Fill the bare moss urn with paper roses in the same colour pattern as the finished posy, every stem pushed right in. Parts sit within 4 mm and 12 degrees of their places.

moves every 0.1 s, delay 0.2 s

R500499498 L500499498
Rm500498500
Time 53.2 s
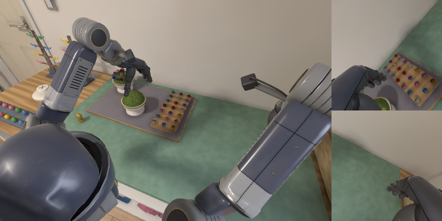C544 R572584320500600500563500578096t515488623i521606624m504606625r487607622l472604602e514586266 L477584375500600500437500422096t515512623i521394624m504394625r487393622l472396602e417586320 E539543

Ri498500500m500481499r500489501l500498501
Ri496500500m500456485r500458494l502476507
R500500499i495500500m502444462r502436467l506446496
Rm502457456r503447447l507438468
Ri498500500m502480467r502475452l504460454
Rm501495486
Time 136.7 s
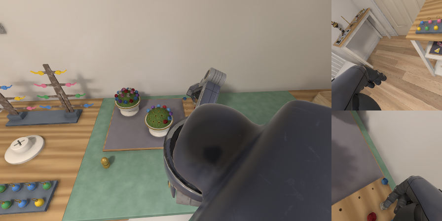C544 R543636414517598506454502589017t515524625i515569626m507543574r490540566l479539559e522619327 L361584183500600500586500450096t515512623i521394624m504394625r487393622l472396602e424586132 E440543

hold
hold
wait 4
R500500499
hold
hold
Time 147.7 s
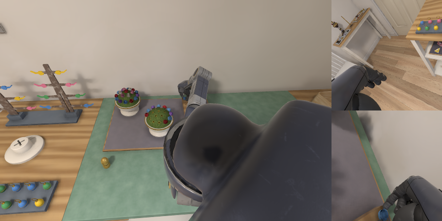C544 R530645435514599510439500580009t515530625i515564626m506543574r490540566l479539559e523608338 L361584183500600500586500450096t515512623i521394624m504394625r487393622l472396602e425586132 E440543

Rm500500497
R500495499r500501498l500500498
R500490499m500500498r500500498
R501484500
R500480499501499499500
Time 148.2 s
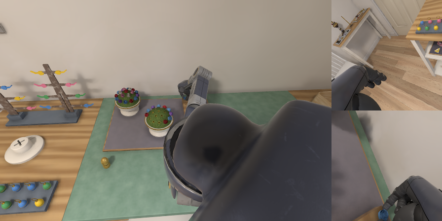C544 R530644435514599510440500580008t515530624i515563625m506543571r490541564l479540557e523608338 L361584183500600500586500450096t515512623i521394624m504394625r487393622l472396602e425586132 E440543

R498472497501498497500
R494466493501496495500
R485464483502494492500
R475468473503491488500
R468474466503490486500
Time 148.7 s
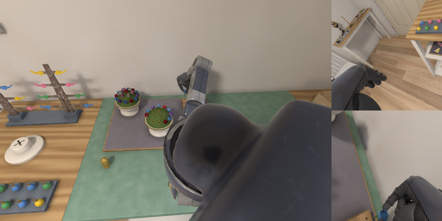C544 R528630433519597513436502577007t515530624i515562625m506544571r490541563l479539557e522607340 L361584183500600500586500450096t515512623i521394624m504394625r487393622l472396602e424586132 E440543

R466479463502490486500
R465484462502490486500
R465487461503490486500
R464490460503490486500
R464493459502489485500
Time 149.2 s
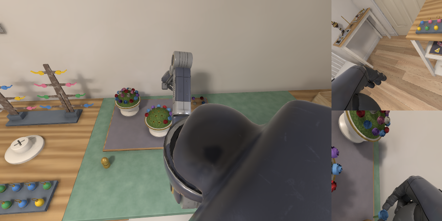C544 R511617415540589524425516565007t515531624i515562625m506544570r490541562l479539557e515615332 L361584183500600500586500450096t515512623i521394624m504394625r487393622l472396602e425586132 E440543

R464495459502489485500
R464497459503490486500
R465500459503490486500
R465502459502490486500
R466505459502490486500
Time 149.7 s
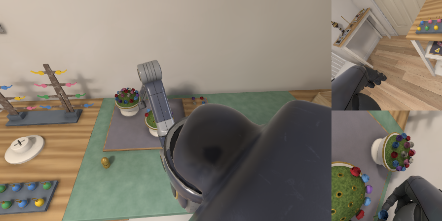C544 R492614394556573539421533551007t515531624i515562625m506544570r490541562l479539557e510622323 L361584183500600500586500450096t515512623i521394624m504394625r487393622l472396602e425586132 E440543

R468509460503490486500
R474516464503491487500
R482521471502492489500
R496520486501494492500
R507515500501497496500
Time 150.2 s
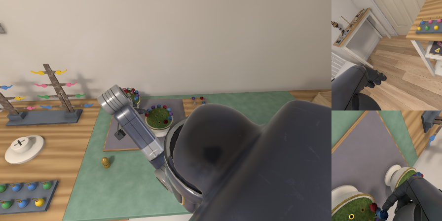C543 R476618374564555553424551539007t515531624i515562625m506544570r490541562l479539557e507628313 L361584183500600500586500450096t515512623i521394624m504394625r487393622l472396602e425586133 E440543

R508509504
R504503502500500500500
hold
hold
hold
hold
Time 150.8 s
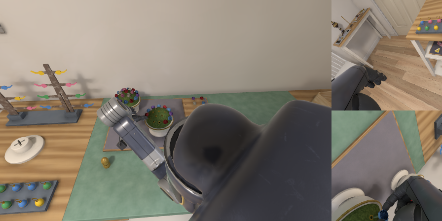C543 R476624373565551556425555537007t515531624i515562625m506544570r490541562l479539557e510631306 L361584183500600500586500450096t515512623i521394624m504394625r487393622l472396602e425586133 E440543

R502500501
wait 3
R502501501
R504503503
R506505504
R507506504
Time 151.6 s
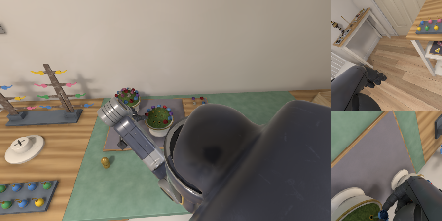C543 R477624373565551556425555537007t515531624i515562625m506544570r490541562l479539557e510631306 L361584183500600500586500450096t515512623i521394624m504394625r487393622l472396602e425586133 E440543

R508506504
R509506504
R508506504
R507504504
R504502502
